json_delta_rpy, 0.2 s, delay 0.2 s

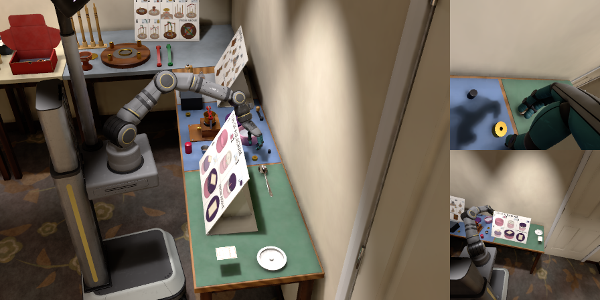R 611 -27 76, -1 0 -100, 41 -91 -1, 36, tips 12 15 105, 20 64 106, 5 63 106. Base. Camera 28 -1488 1275, 23 75 -62, 96 -29 0

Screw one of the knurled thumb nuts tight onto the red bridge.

{"arm": {"position": {"x": -0.1, "y": -0.1, "z": -0.7}}}
